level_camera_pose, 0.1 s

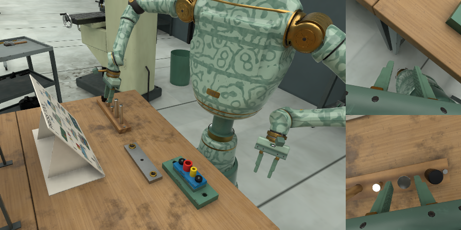R -284 624 1146, -20 97 -13, -54 0 84, 43. L 385 634 680, -24 88 -40, -85 1 53, 39. Base. Camera 699, 4 52 85, 100 -8 0
R429656536480597487446500584043 L596659420476588460415501553039 B500500500

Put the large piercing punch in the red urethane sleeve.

R429658536480597487446499584043
